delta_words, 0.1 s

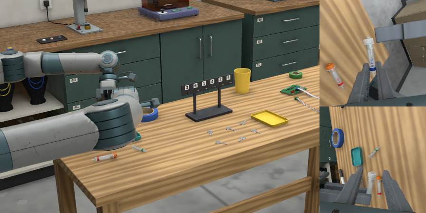R -124 725 1576, -2 71 70, 3 70 -71, 44. L -194 740 1598, 2 73 -68, 2 -68 -73, 14. Camera 857, -1 38 93, 100 4 0

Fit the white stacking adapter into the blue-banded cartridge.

R right 9 up 33 near 40 tipnear 4 ccw 2 tipright 1 L left 1 down 6 near 6 tipaway 3 ccw 2 tipleft 1 close 14
